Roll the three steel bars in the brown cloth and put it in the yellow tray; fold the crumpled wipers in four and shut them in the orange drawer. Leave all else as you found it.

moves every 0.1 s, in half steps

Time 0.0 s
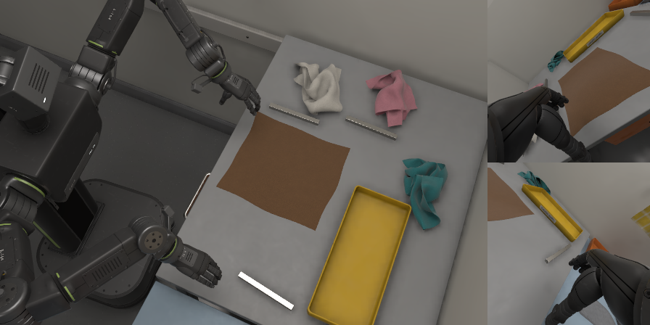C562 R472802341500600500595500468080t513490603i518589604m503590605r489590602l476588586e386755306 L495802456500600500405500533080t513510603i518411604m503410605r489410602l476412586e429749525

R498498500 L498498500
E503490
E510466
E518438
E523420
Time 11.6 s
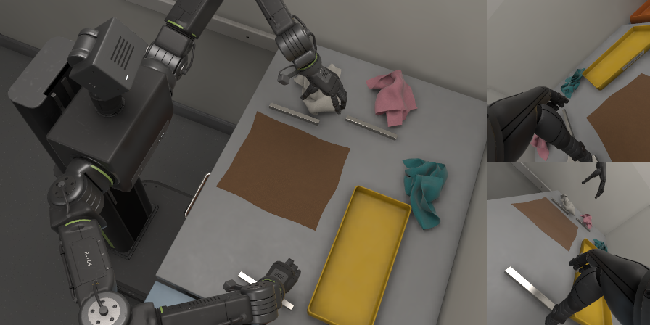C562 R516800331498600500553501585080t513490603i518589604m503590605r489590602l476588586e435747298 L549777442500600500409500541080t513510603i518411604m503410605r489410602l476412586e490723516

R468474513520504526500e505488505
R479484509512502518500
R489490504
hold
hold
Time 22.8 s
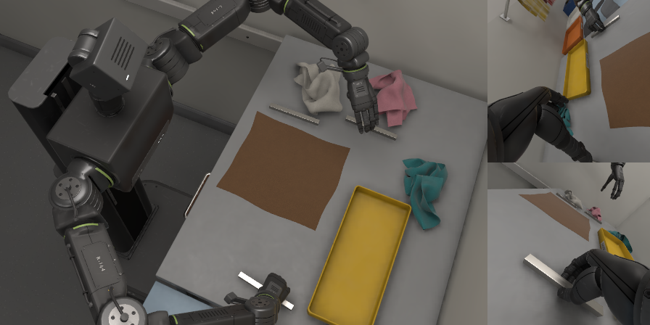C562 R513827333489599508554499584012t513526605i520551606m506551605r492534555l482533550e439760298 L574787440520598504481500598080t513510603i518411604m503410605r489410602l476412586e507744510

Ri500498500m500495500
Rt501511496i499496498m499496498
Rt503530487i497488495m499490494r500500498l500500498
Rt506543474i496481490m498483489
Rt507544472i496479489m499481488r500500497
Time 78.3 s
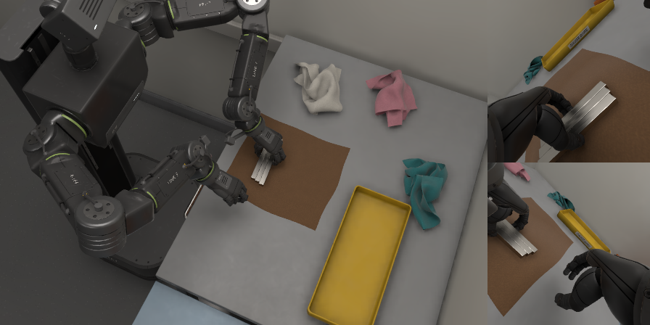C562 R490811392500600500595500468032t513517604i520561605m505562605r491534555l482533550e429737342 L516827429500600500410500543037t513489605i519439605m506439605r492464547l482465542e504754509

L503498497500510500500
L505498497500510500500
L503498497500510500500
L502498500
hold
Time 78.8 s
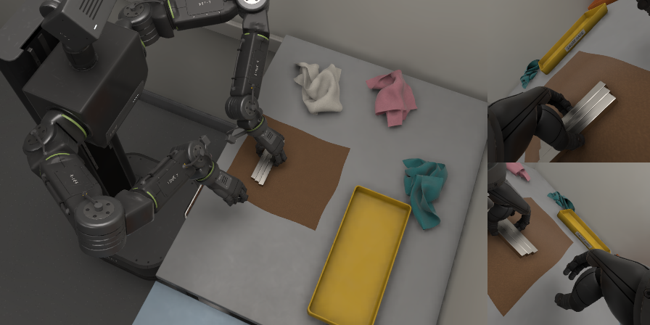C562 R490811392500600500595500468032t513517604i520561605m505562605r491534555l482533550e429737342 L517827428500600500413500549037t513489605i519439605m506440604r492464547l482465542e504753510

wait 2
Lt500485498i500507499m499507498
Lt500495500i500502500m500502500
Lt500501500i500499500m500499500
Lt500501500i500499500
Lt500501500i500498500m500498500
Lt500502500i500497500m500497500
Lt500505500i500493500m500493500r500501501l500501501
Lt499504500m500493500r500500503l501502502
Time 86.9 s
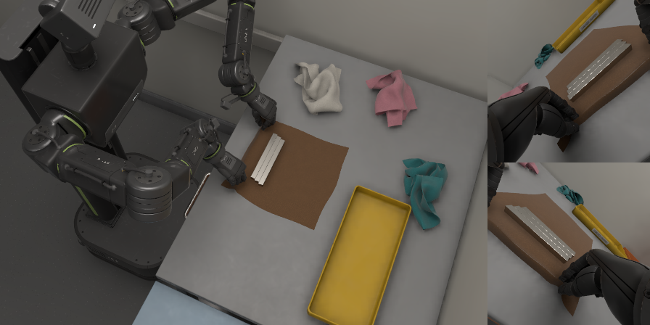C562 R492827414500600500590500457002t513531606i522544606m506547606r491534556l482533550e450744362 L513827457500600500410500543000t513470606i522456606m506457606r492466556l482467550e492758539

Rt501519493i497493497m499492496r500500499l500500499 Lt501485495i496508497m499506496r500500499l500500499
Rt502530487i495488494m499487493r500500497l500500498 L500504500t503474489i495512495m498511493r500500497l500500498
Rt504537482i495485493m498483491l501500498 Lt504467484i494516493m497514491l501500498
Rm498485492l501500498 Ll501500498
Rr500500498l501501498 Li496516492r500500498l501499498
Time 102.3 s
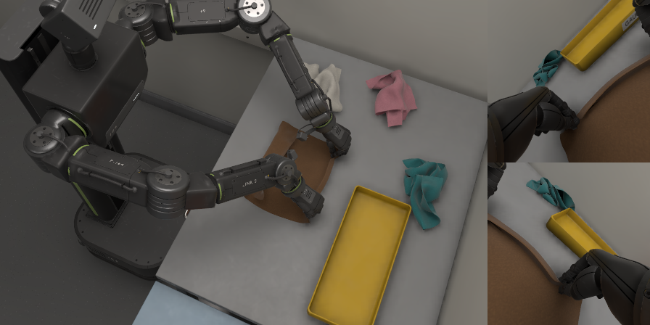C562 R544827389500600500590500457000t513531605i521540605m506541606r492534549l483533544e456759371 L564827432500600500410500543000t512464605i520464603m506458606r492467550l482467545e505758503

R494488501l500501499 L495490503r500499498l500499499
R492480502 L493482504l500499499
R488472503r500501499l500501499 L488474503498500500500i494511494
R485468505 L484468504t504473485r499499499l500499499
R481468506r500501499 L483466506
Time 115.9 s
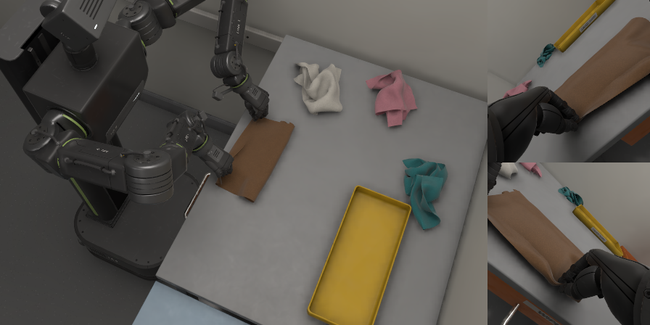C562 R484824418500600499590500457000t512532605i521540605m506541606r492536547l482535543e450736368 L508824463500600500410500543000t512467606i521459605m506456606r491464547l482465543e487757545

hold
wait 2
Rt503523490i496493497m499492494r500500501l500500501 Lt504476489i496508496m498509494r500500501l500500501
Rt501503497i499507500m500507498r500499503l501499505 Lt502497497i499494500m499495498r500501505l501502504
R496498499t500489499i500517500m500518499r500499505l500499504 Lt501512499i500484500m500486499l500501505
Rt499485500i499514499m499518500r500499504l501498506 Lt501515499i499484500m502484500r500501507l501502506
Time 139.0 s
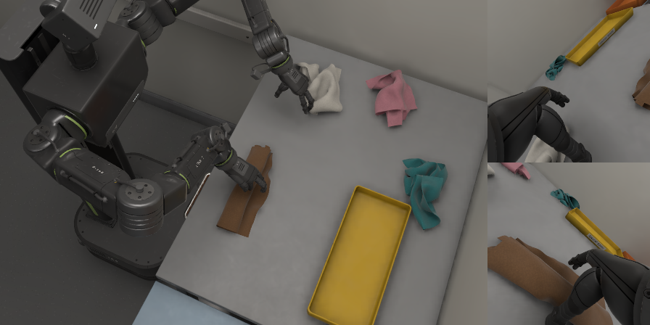C562 R501821407501600503591500459080t513489603i520590604m505589605r492534556l482533550e445745355 L533805460497600496414500551080t512510603i520411604m505411605r491466555l482467550e487750544

R495482485503500497500 L467516434e533486454
R494486483505500497500 L465516436492494502500e529488457
R494488481505500497500 L463518437493496504500
R493492477507500496500 L461518437493496504500
R492492475507500496500 L463518437493496504500
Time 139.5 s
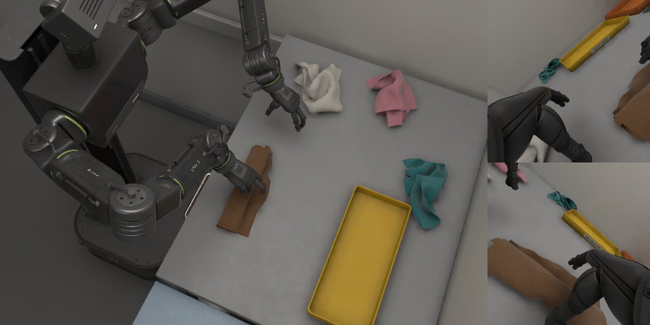C562 R500818404503600506591500459080t513489603i520589604m505589605r492534556l482533550e441743351 L527808449495600492412500547080t512510603i520411604m505410605r491466555l482467550e493748535

R492494473509500496500 L461518437493496504500
R490496474509500496500e472516467 L461518437492496502500
R491496471509500496500 L461518437492496502500
R491496471507500496500 L462518439492496502500
R491498469507500496500 L462518439493496504500e524504441
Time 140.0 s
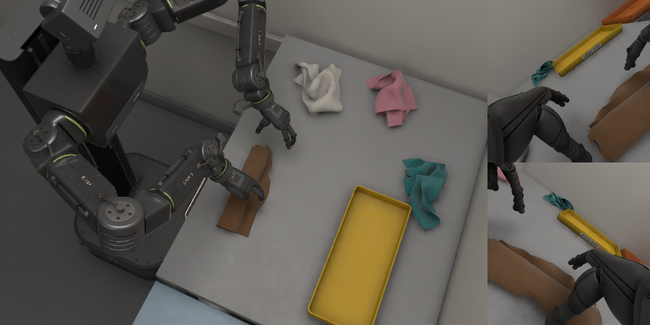C562 R499817399505599512591500459080t513489603i520589604m505589605r492534556l482533550e436745345 L520812436494599487411500545080t512510603i520411604m505410605r491466555l482467550e499749525

R491498471507500496500 L464516439493496504500
R491498471509500496500 L462518439493496504500
R491496471509500496500 L464518440495496503500
R492496475 L468516448495496503500
R494496481505500497500 L474512459
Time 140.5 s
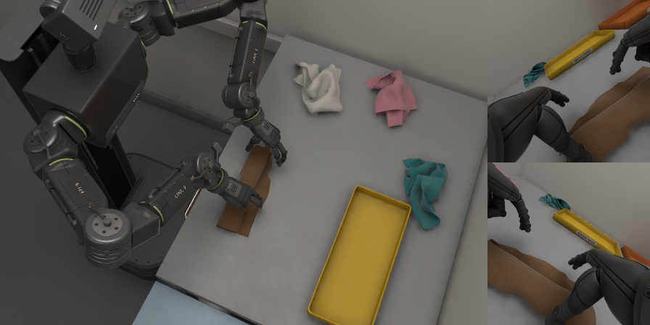C562 R498817393508598518591500459080t513489603i520589604m505589605r492534556l482533550e429747339 L512816423492598483409500542080t512510603i520411604m505410605r491466555l482467550e503751514

R495498489 L482506475
hold
hold
L498498498
hold
hold
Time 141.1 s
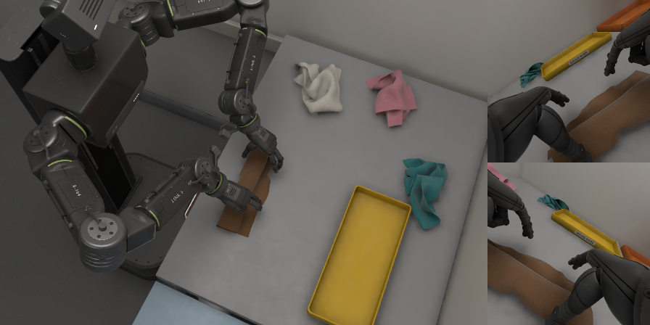C562 R498817392509598519591500459080t513489603i520589604m505589605r492534556l482533550e427748338 L510817420491598481409500541080t512510603i520411604m505410605r491466555l482467550e503752510

hold
hold
R498498502 L498500502
L500500502
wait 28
R500504500 L497504503
R500512500 L495510503
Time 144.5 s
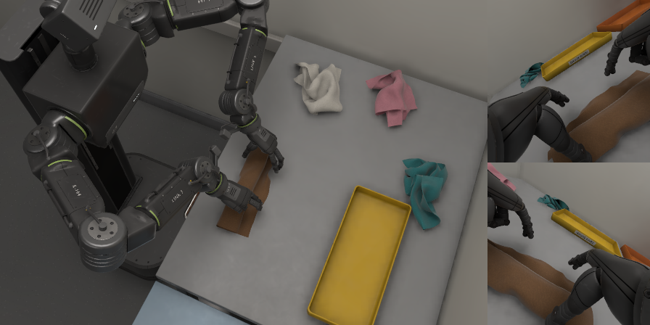C562 R498817392509598519591500459080t513489603i520589604m505589605r492534556l482533550e428748338 L511817420491598481409500541080t512510603i520411604m505410605r491466555l482467550e503752510

R500522500 L491522504
R500530500 L489528505e503514495
R500532500 L489530505e503514493
R500528500 L491528504e503510493
R498524500 L494524501e503512493
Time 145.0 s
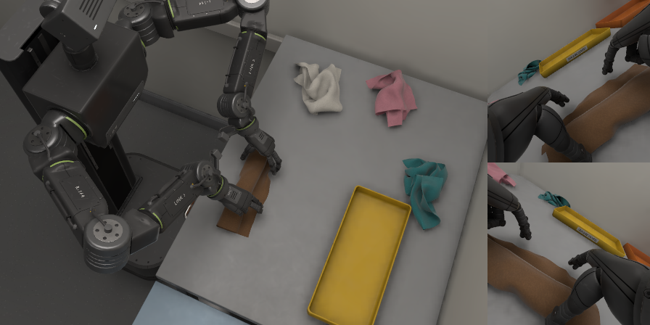C562 R498822392509598519591500459080t513489603i520589604m505589605r492534556l482533550e429751338 L509822421491598481409500541080t512510603i520411604m505410605r491466555l482467550e504754510

R498520500 L496520501
R498518500 L498518500
R498516500 L498516500
R498514500 L498514500
R498510500 L498510500
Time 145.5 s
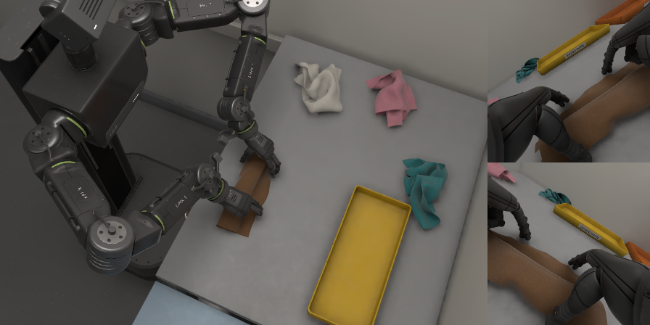C562 R498826392509598519591500459080t513489603i520589604m505589605r492534556l482533550e430754338 L509826421491598481409500541080t512510603i520411604m505410605r491466555l482467550e504756509

hold
hold
hold
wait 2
R497500503t500510502i500496501m500496500 L496500501t500491501i500507501m500504500
R495500503t500516502i500491501m500490500 Lt500486501i500513501m500510500
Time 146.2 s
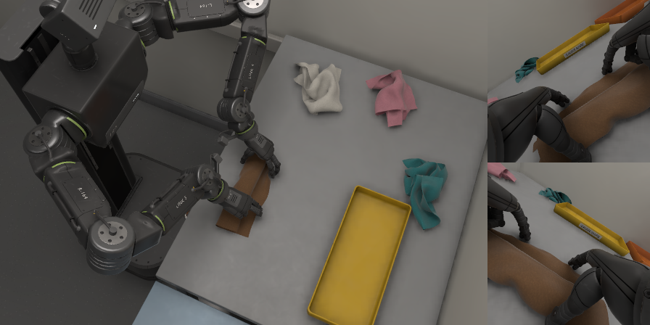C562 R498827392509598519591500459080t513491603i520587605m505587605r492534556l482533550e430754338 L509826421491598481409500541080t512506604i520415605m505412605r491466555l482467550e504757509

R493500504t500518502i500488501m500488500 L495500503t500484501i500515501m500512500
R493500504t499514501i500488500m500488500 Lt500486500i500512500m500512500
R493500504t499512500i500489500m500488500 L495498503t500486500i500512500m500512500
R491500504t499513500i500489500m500488500 Lt500486500i500512500m500512500
Rt499514500i500488500m500488500 L496498501t500486500i500512500m500512500
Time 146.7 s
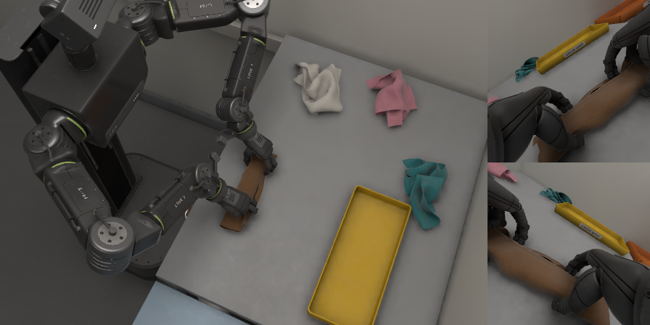C562 R497827393509598519591500459046t513510605i520569605m505569605r492534556l482533550e430754338 L508826421491598481409500541045t512489605i520432606m505431606r491466555l482467550e504757509

R490500502t499513500i500488500m500488500 L496498501t500491500i500512500m500512500
R490500502t500501500i500488500m500493500 Lt501501500i499500500m500513500
R489500505t500504499i500498500m500497499 L495500503t501494499i499504499m500504498
R489502505t501515497i499494498m500493497r500500498l500500498 L495500503t501483497i499507498m500507497r500500498l500500498
R489500505t501526495i499490497m499489496e503494503 L495500503t502472495i499512498m499510496l501500498
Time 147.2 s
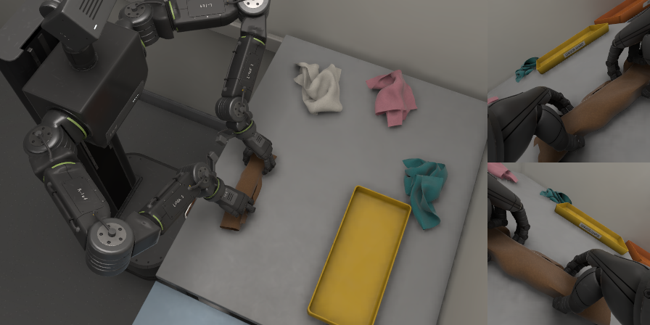C562 R496827393509598519591499459043t513511605i520566605m506568605r492534555l482533549e429755338 L508826421491598481409500541042t512490605i520434605m506435606r491466554l482467549e504757509

R491500504t501527494i498487497m499486496r500500497 L495498503t502472494m499512496r500500497
R491500504l500500498 Li499513498l501499498
Rt501525494r500500498 Li499514498r500500498
Ri499486498r500500498l501500498 L496500501r500500498l500500498
Rr500500498l501501498 Lm500513496r500500498l500500498
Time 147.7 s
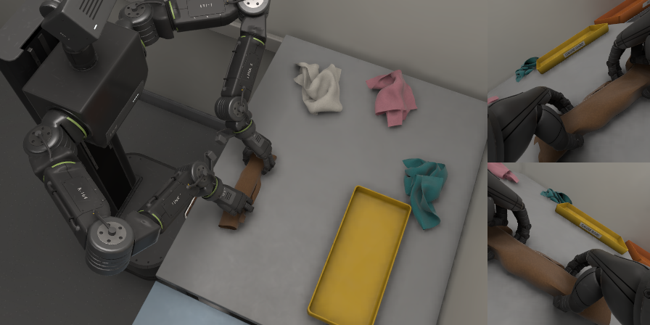C562 R495826394509598519591499459042t513513605i520567605m505567605r492534552l482533547e429754338 L507826422491598481409500541041t512488605i520434605m505435605r491466552l482466547e504757510

R496500501500500502500t501525494m500486497r500500498 Lt503473493r500500498
Rr500500498l500500498 Li498515497r500500498l500500498
Rt501525494i499485498r500500498l500500498 Lr500499498
Rr500501498 Ll500499498
hold
Rr500501499l500501499 Lr500499499
Ri498485497r500501499 Lr500499499l500499499
hold
Rt501526494 Lr500499499
Rr499501499
hold
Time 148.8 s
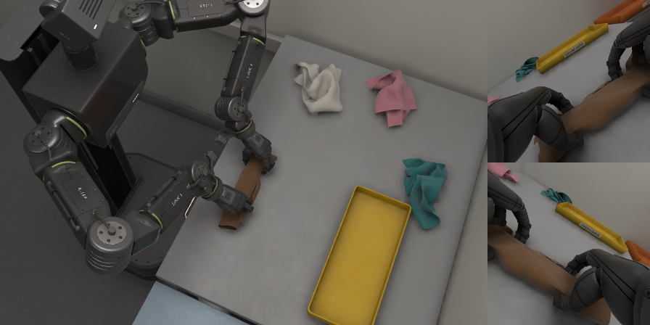C562 R494826394509598519591500459041t513513605i520566605m505567605r491536547l482535543e429754338 L507826422491598481409500541041t512488604i520434605m506435605r492464547l482465542e504757510

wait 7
R498498500 L498496500
R498492500 L498492500
R498486500 L498484500
R498480500 L498478500m499514496
R498474500i499485497m500486496 L498474500
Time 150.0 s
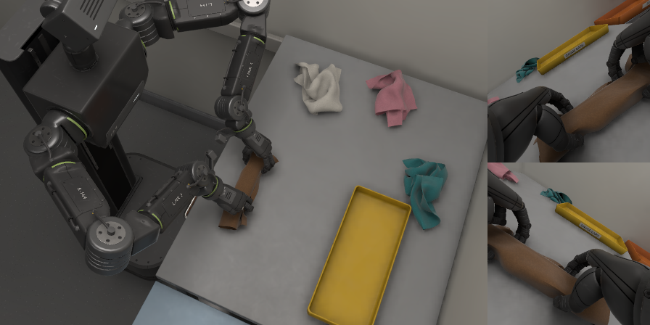C562 R495825394508598519591500459042t513512605i520566605m505567605r491536547l482535543e429753338 L507825421491598481409500541041t512488604i520435605m506435605r492464547l482465542e504757510

R498472500 L498472500
R502470498 L502470498
R505470495 L505470493
R510468488 L511468487
R514468482 L516470482e500482484
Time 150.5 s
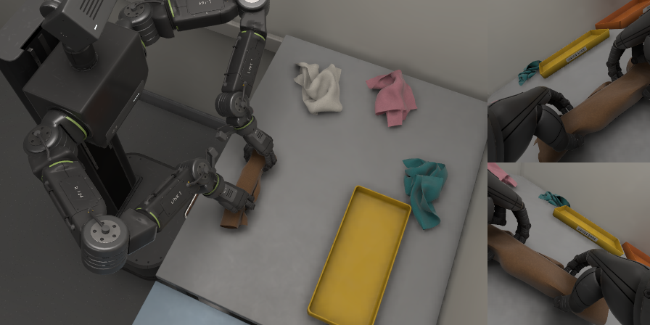C562 R496820392508598519591500459042t513512605i520566605m506567605r491536547l482535543e428750337 L509820420491598481409500541041t512488604i519435605m505435605r492464547l482465542e504754510

R521468475 L523468474e501482477
R528468469 L528468469e501478475
R533468464e491482498 L531468464e500482473
R534468461e492482500 L532468462e502482471
R534468461e494482499 L534468461498500498500e501486467
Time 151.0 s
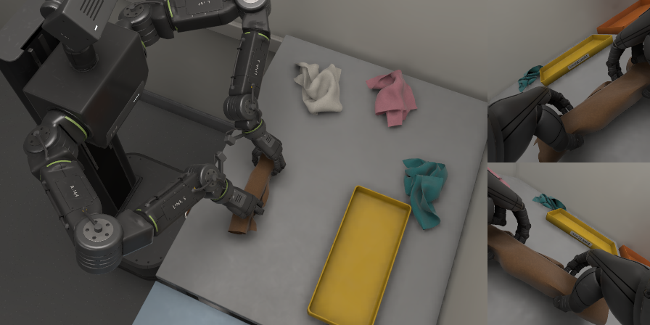C562 R502814386508598519591500459042t513512605i520566605m506567605r491536547l482535543e426747337 L515814414491598482409499542041t512488604i519435605m505435605r492464547l482465542e504750505

R534470461e496486501 L534468461
R534468461e498488502 L534470461
R534468461e498488502 L534468461
R534468461 L534468461
R533468464 L535468463
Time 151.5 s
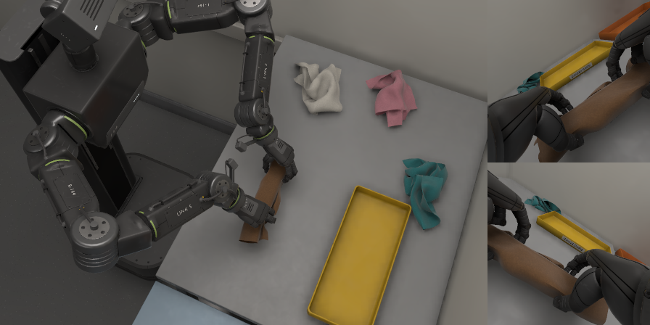C562 R509809378508598519591501459042t513512605i520566605m506567605r491536547l482535543e425744337 L522809406491598481409500542041t512488604i519435605m505435605r492464547l482465542e504748499

R528472469 L530472469
R521478477 L521478477
R511484485 L513484485
R505490493
hold
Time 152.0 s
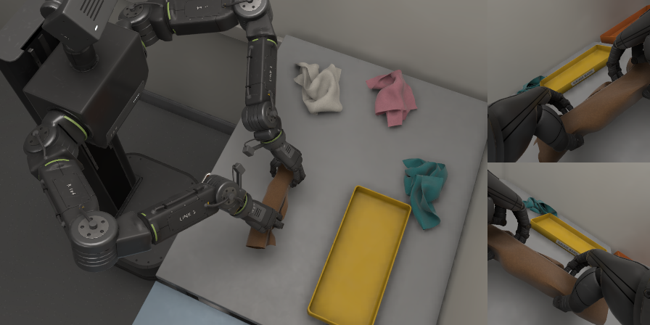C562 R513806374508598519591500459042t513512605i520566605m506567605r491536547l482535543e425743337 L526806402491598481409500542041t512488604i519435605m505435605r492464547l482465542e504747495

hold
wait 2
B501500500
B502500500
B504499500
B505499500
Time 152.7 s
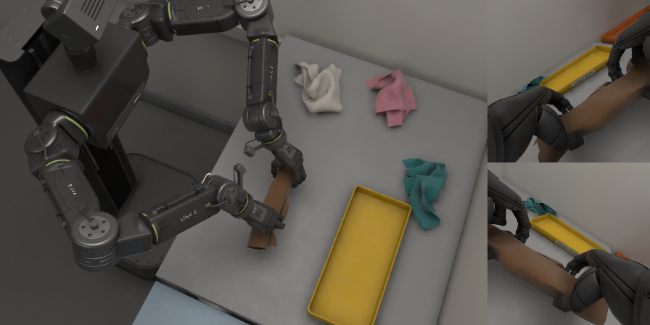C562 R513806373509598519591500459042t513512605i520566605m506567605r491536547l482535543e425743337 L526806401491598481409500542041t512488604i519435605m505435605r492464547l482465542e505747494

B507498500
B508498500
B509498500
B510498500
B511498500
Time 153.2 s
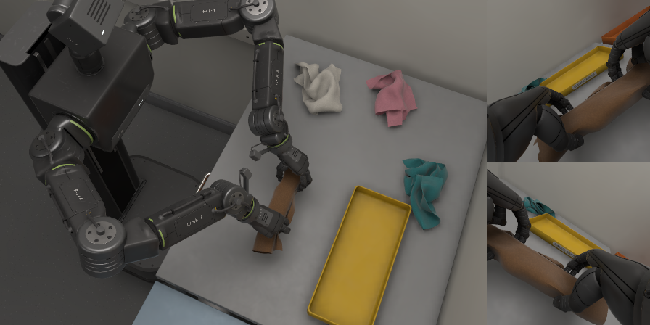C562 R517806371509598519591500459042t513512605i520566605m506567605r491536547l482535543e429743334 L530806399491598481409500542041t512488604i519435605m505435605r492464547l482465542e508747492

B511498501
B510498501
L497496503 B510498500
B510498500
B509498500
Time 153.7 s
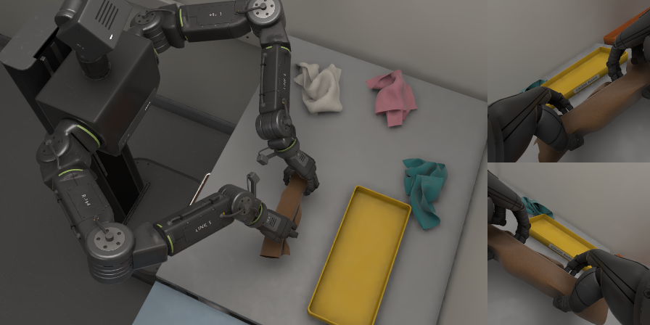C562 R522806368509598519591500459042t513512605i520566605m506567605r491536547l482535543e433743331 L535806395491598481409500541041t512488604i519435605m505435605r492464547l482465542e512747489

B508498500
B507499500
B505499500
B503499500
hold
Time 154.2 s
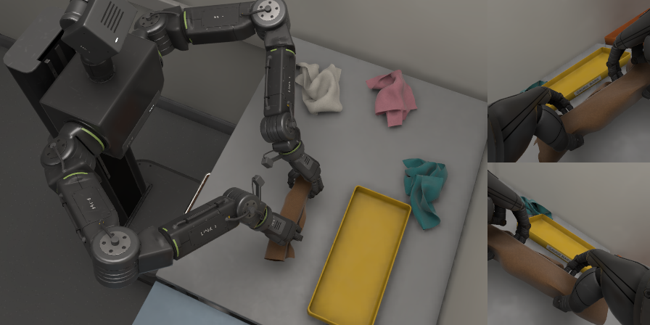C562 R524806366508598519591500459042t513512605i520566605m506567605r491536547l482535543e436743329 L537806394491598481409500541041t512488604i519435605m505435605r492464547l482465542e515747487

B501500500
B502500500
B503499500
B505499500
B507499500
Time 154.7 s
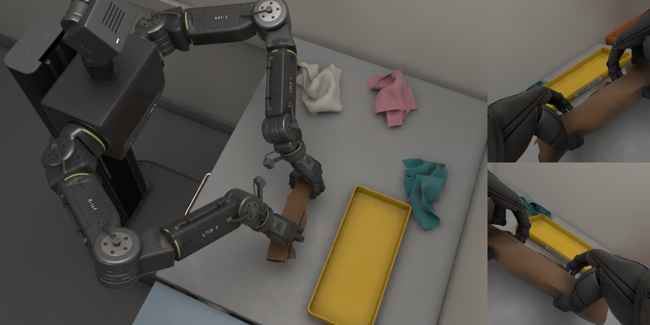C562 R525806365509598519591500459042t513512605i520566605m506567605r491536547l482535543e437743328 L538806393491598481409500541041t512488604i519435605m505435605r492464547l482465542e516747486

B508498500
B509498501
B509498501
B510498500
B510498500
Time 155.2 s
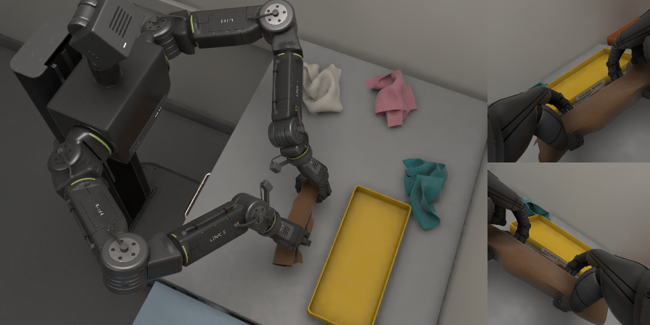C562 R529806362508598519591500459042t513512605i520566605m506567605r491536547l482535543e441743325 L542806390491598481409500541041t512488604i519435605m505435605r492464547l482465542e520747483

B511498500
B510498500
B510498500
B509498500
B508498500
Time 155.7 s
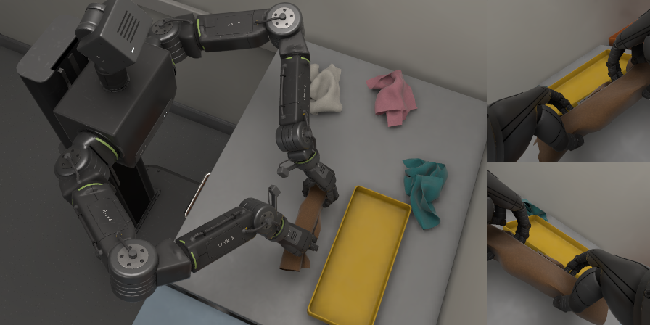C562 R534806359508598519591500459042t513512605i520566605m506567605r491536547l482535543e445743322 L546806387491598481409500541041t512488604i519435605m505435605r492464547l482465542e524747480

B506498500
B505499500
hold
B502500500
hold
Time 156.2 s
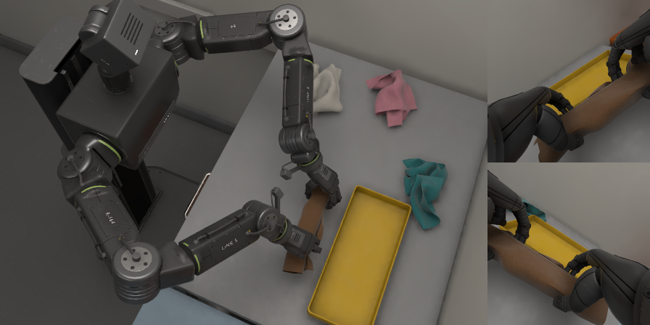C562 R535806358508598519591500459042t513512605i520566605m506567605r491536547l482535543e447743321 L548806386491598481409500541041t512488604i519435605m505435605r492464547l482465542e526747479

B503499500
B505499500
B507499500
B508498500
B509498501
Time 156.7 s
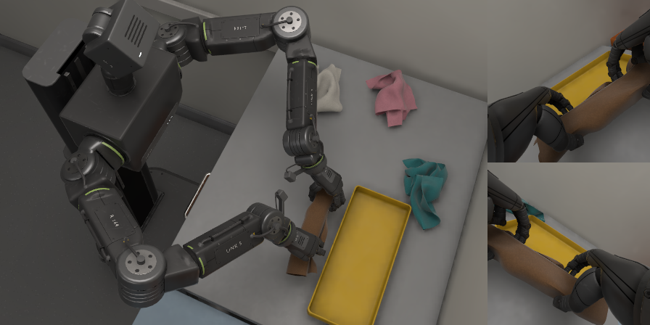C562 R537806357508598519591500459042t513512605i520566605m506567605r491536547l482535543e449743319 L550806384491598481409500541041t512488604i519435605m505435605r492464547l482465542e528747477

B510498501
B510498500
B509498500
B508498500
B507499500
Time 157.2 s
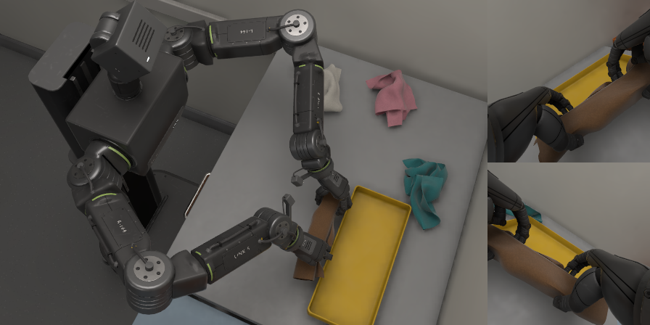C562 R541806354508598519591500459042t513512605i520566605m506567605r491536547l482535543e453743317 L554806382491598481409500541041t512488604i519435605m505435605r492464547l482465542e532747475

B505499500
hold
hold
hold
hold
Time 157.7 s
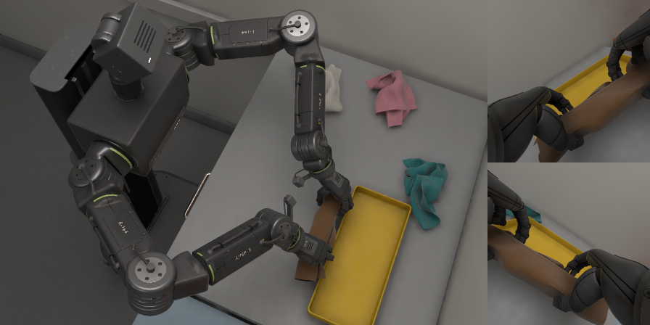C562 R542806353509598519591500459042t513512605i520566605m506567605r491536547l482535543e454743316 L555806381491598481409500541041t512488604i519435605m505435605r492464547l482465542e533747474

hold
hold
hold
hold
R506496499 L506496499
R519498494 L519498494
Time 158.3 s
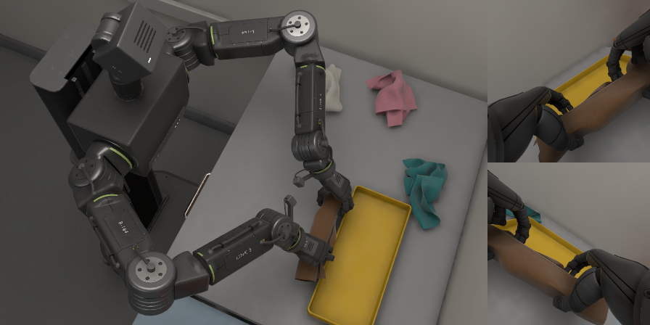C562 R543806353508598519591500459042t513512605i520566605m506567605r491536547l482535543e454743316 L555806381491598481409500541041t512488604i519435605m505435605r492464547l482465542e533747474

R536500486 L536502486
R549502481 L549502481
R556502477 L556504477
R558504477 L560504476
R560502474 L560504476
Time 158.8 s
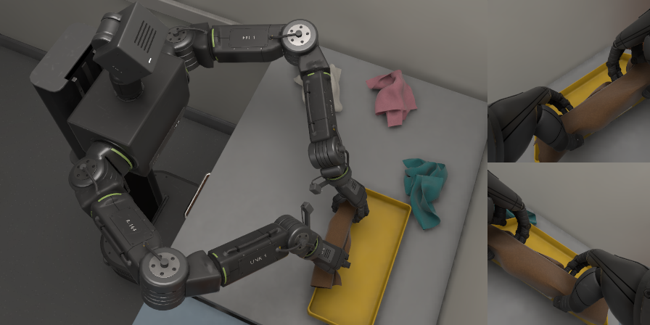C562 R552807349508598519591501459042t513512605i520566605m506567605r491536547l482535543e460746319 L564807377491598481409499541041t512489604i519435605m505435605r492464547l482465542e533750469

R560504476e541518530 L560504476500500498500e498518455
R553508478e539518530 L553510480e499518457
R543514482 L546514484
R532522487 L530524489
R521530491 L521530493
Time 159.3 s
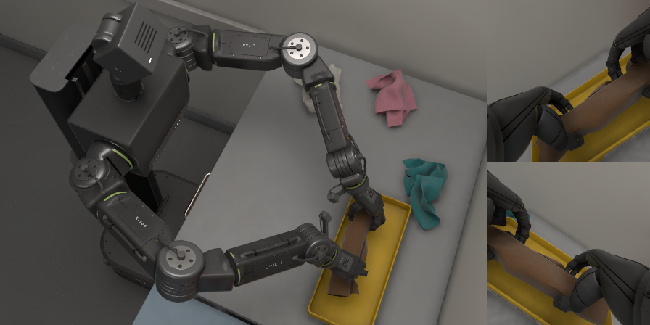C562 R563811345508598519591501459042t513512605i520566605m506567605r491536547l482535543e466749324 L575811373491598481409500541041t512488604i519435605m505435605r492464547l482465542e533753462

R513534495 L513534495
R509536496 L511536495
R509536496 L511536495
R511536495 L511536495
R511530495 L512530497
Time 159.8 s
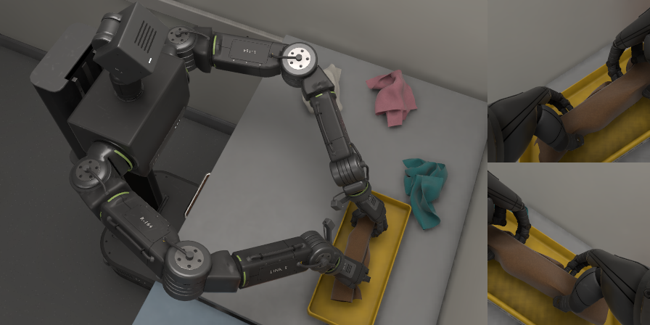C562 R566819343508598519591500459042t513512605i520566605m506567605r491536547l482535543e469754325 L578819371491598481409500541041t512489604i519435605m505435605r492464547l482465542e533759459

R509524496 L510524498
R507518496 L508518498
R507514496 L507514496
R507510496 L507512496
R505510497 L508510498
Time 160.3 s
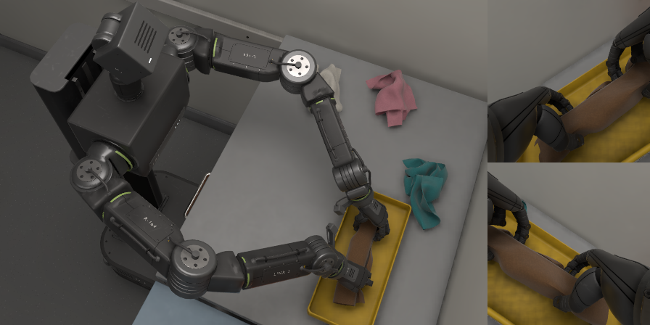C562 R568823342508598519591500459042t513512605i520566605m506567605r491536547l482535543e471758327 L580823370491598481409500541041t512488604i519435605m505435605r492464547l482465542e532762456

R504510499 L506510499
R504510499 L504510499
R502508500 L500508500
L500506502
R498502500 L498502502
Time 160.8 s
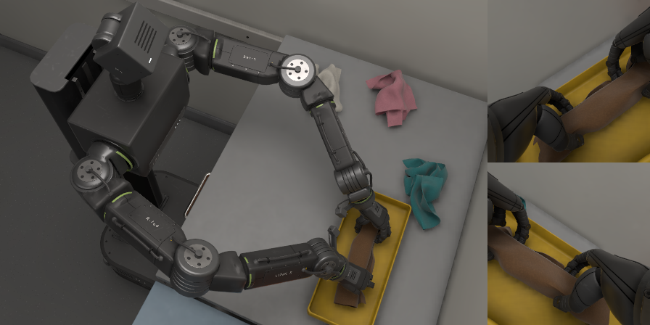C562 R569825342508598519591500459042t513512605i520566605m506567605r491536547l482535543e472760328 L582825370491598481409500541041t512489604i519435605m505435605r492464547l482465542e532764455

hold
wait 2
R497500503t501524495i498487498m499488497 L498500502t502475495i499513498m500512497l500500501
Rt500512498i499495499m499495499r500500501l501498502 Lt501487499i500505500m500504499r500500501l501502502
Rt500498500i499504500m500504500r500499505l501498504 Lt500501500i500495500m500495500r500501505l501503504
Rt500493500i500507500m500507500r500498508l501498507 Lt500506500i500492500m500492500r500502508l501502506
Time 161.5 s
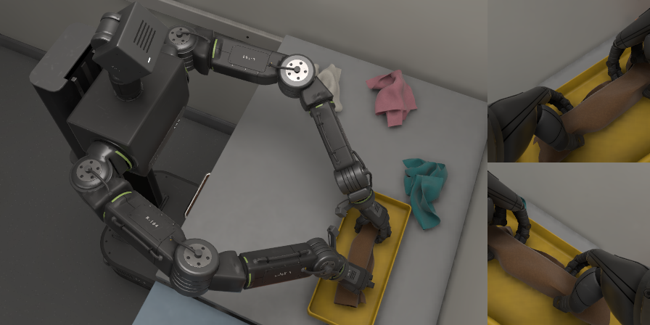C562 R569825342509598519591500459042t513512605i520567605m505568605r491535549l482534544e473761329 L582825370492598481409500541043t512489605i520434606m505434606r492465548l482467544e532765455

Rt500492500i500508500m500507500 Lt500507500i500491500m500491500
Rm500506500r500499504l500500503 Lt500507500i500495500m500494500
Rt500497500i500502500m500504500l500500501 Lt500503500
Rm500503500 Lr500500501l500500501
Rt500501500 Lt500499500
